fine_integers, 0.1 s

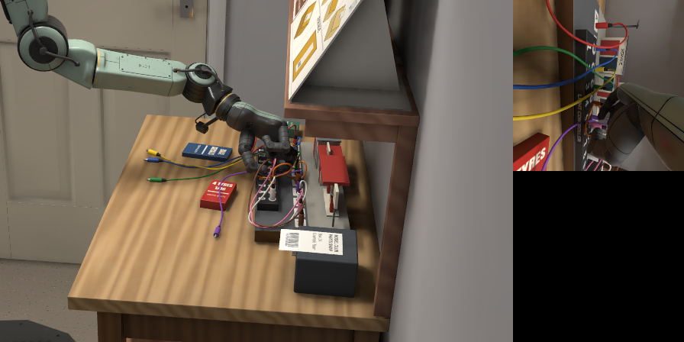R 661 -94 66, 17 -80 -58, 98 20 1, 9, tips 23 36 129, 25 76 130, 8 52 85, -13 48 75. Camera 402 -1720 866, 12 89 -44, 99 -11 5
66111,-9442,6572,14547,17756,-7432,912,2264,3609,12854,2471,7645,13028,820,5216,8471,-1343,4814,7550

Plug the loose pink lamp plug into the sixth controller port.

66013,-8685,7382,14533,17747,-7434,2266,2269,2766,12990,2224,8570,13003,820,5226,8922,-1345,4824,7930
